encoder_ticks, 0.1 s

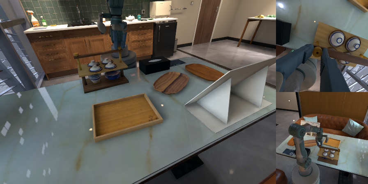R joints 35 -7 130 -7 55 169, 290 -209 968, -3 -10 -99, -33 -94 10, 26. Torso joints 56. Base. Camera 988 -703 1187, -60 57 -56, 71 71 -3
2441,1970,3532,1967,2674,3966,26,56,0,0,2048

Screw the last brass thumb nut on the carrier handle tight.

2441,1970,3534,1967,2672,3960,37,56,0,0,2048
